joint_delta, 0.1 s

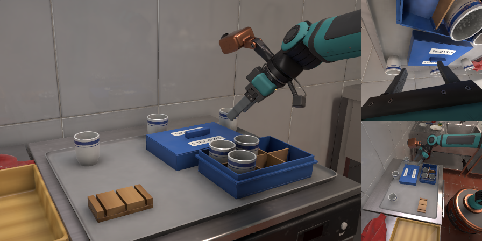R joints -6 9 95 35 51 -60, 831 181 962, 42 49 -76, -76 65 0, 77. Camera -2 487 1211, 94 -18 -30, -18 -98 2

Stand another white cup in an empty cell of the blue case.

R512546441480485545500
